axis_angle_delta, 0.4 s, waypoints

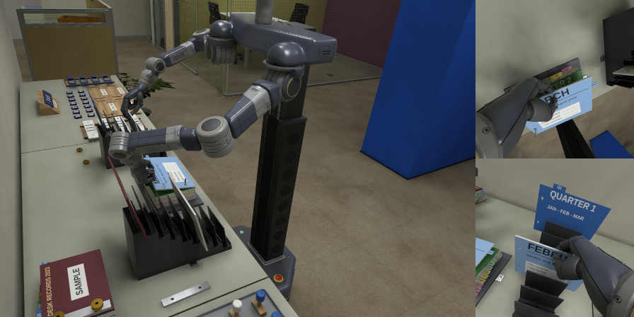R 423 -320 196, 4 37 -93, 100 -6 2, 0, tips 22 66 109, 22 77 126, 4 76 127, -10 38 59, -21 38 54. L 443 -1 122, -86 -40 -32, -38 9 92, 4, tips 20 -62 112, 22 -83 127, 3 -79 128, -10 -37 58, -21 -37 55. Base. Camera 742 1070 795, -45 -74 -49, -87 48 6

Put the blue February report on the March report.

right position: 0.3 0.0 1.8; rotation: 0.12 -0.07 0.99 0.5; thumb: 0.2 1.5 -1.5; index: 0.0 -1.2 -0.1; middle: 0.0 -1.1 -0.2; ring: 0.0 0.0 0.0; little: 0.1 0.0 0.0
left position: 1.0 0.0 0.1; rotation: 0.06 -1.00 0.00 2.5; gripper: 0.3; thumb: 0.0 0.0 0.1; index: 0.0 0.0 0.0; middle: 0.0 0.2 0.0; ring: 0.0 0.0 0.0; little: 0.1 0.0 0.0
base: 0.0 0.0 0.0
